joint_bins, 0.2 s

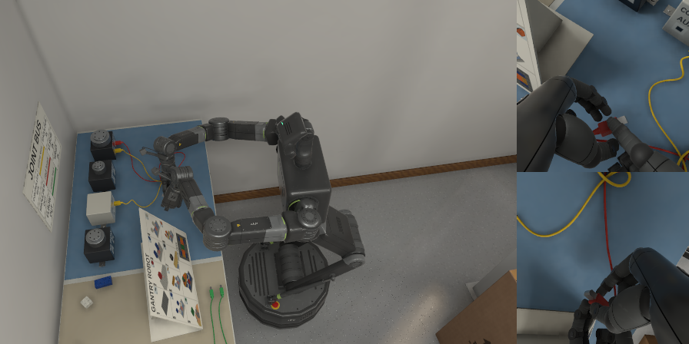R joints 75 26 -55 77 -97 99 -29, 562 -75 115, 14 82 -55, -24 -51 -82, 2, tips 15 35 124, 16 58 125, 6 45 62, -10 43 56, -22 42 51. L joints 101 10 -97 80 -100 78 -31, 554 -60 115, 13 -61 -78, -39 -76 52, 31, tips 15 -24 124, 23 -70 125, 6 -70 125, -10 -41 66, -21 -39 60. Torso joints 277. Base. Camera 326 1000 1652, -9 -60 -79, -99 10 3

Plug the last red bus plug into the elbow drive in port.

128 128 128 128 128 128 128 0 128 128 128 128 128 128 128 128 128 128 128 128 128 128 128 129 123 128 120 133 134 119 59 128 125 128 128 131 128 128 131 128 128 128 128 128 128 128 128 128 128 128
